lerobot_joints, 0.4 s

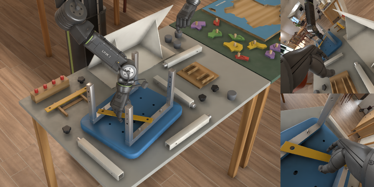R joints 56 30 -104 59 53 -59 129, 520 -277 61, -2 26 -96, 22 -94 -26, 33, tips 13 8 104, 13 70 105, 5 37 62, -8 34 55, -18 32 50. L joints 84 56 -120 109 102 -26 -45, 414 158 241, 1 0 -100, -15 99 0, 23, tips 13 -15 105, 13 -64 105, 5 -36 62, -8 -34 55, -18 -33 50. Torso joints 875. Base. Camera 1412 -1036 1203, -55 52 -66, 68 73 1
{"right_j1.pos": 56.1, "right_j2.pos": 30.4, "right_j3.pos": -104.1, "right_j4.pos": 58.7, "right_j5.pos": 52.9, "right_j6.pos": -58.7, "right_j7.pos": 129.3, "right_grip.pos": 41, "right_thumb_x.pos": 12.7, "right_thumb_y.pos": 7.7, "right_thumb_z.pos": 104.1, "right_index_x.pos": 12.8, "right_index_y.pos": 70.5, "right_index_z.pos": 105.2, "right_middle_x.pos": 5.4, "right_middle_y.pos": 36.7, "right_middle_z.pos": 62.2, "right_ring_x.pos": -8.3, "right_ring_y.pos": 33.9, "right_ring_z.pos": 55.4, "right_little_x.pos": -17.6, "right_little_y.pos": 32.3, "right_little_z.pos": 49.8, "left_j1.pos": 83.6, "left_j2.pos": 55.9, "left_j3.pos": -120.3, "left_j4.pos": 109.5, "left_j5.pos": 102.4, "left_j6.pos": -25.9, "left_j7.pos": -45.0, "left_grip.pos": 28, "left_thumb_x.pos": 12.7, "left_thumb_y.pos": -14.6, "left_thumb_z.pos": 104.7, "left_index_x.pos": 12.5, "left_index_y.pos": -63.8, "left_index_z.pos": 105.5, "left_middle_x.pos": 5.3, "left_middle_y.pos": -36.4, "left_middle_z.pos": 61.9, "left_ring_x.pos": -8.2, "left_ring_y.pos": -33.6, "left_ring_z.pos": 55.5, "left_little_x.pos": -18.3, "left_little_y.pos": -33.2, "left_little_z.pos": 49.7, "t1.pos": 875.1, "forward.pos": 0.0, "left.pos": 0.0, "turn_left.pos": 0.0}

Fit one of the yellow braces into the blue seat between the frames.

{"right_j1.pos": 57.1, "right_j2.pos": 29.1, "right_j3.pos": -110.4, "right_j4.pos": 62.9, "right_j5.pos": 39.2, "right_j6.pos": -61.3, "right_j7.pos": 130.2, "right_grip.pos": 41, "right_thumb_x.pos": 13.2, "right_thumb_y.pos": 8.1, "right_thumb_z.pos": 104.0, "right_index_x.pos": 12.8, "right_index_y.pos": 70.3, "right_index_z.pos": 105.2, "right_middle_x.pos": 5.4, "right_middle_y.pos": 36.4, "right_middle_z.pos": 61.9, "right_ring_x.pos": -8.3, "right_ring_y.pos": 34.2, "right_ring_z.pos": 55.6, "right_little_x.pos": -17.3, "right_little_y.pos": 32.3, "right_little_z.pos": 49.9, "left_j1.pos": 83.6, "left_j2.pos": 55.9, "left_j3.pos": -120.3, "left_j4.pos": 109.5, "left_j5.pos": 102.4, "left_j6.pos": -25.9, "left_j7.pos": -45.0, "left_grip.pos": 29, "left_thumb_x.pos": 13.0, "left_thumb_y.pos": -15.0, "left_thumb_z.pos": 104.5, "left_index_x.pos": 12.4, "left_index_y.pos": -63.8, "left_index_z.pos": 105.5, "left_middle_x.pos": 5.3, "left_middle_y.pos": -36.8, "left_middle_z.pos": 61.5, "left_ring_x.pos": -8.2, "left_ring_y.pos": -33.6, "left_ring_z.pos": 55.5, "left_little_x.pos": -18.0, "left_little_y.pos": -33.4, "left_little_z.pos": 49.0, "t1.pos": 875.1, "forward.pos": 0.0, "left.pos": 0.0, "turn_left.pos": 0.0}
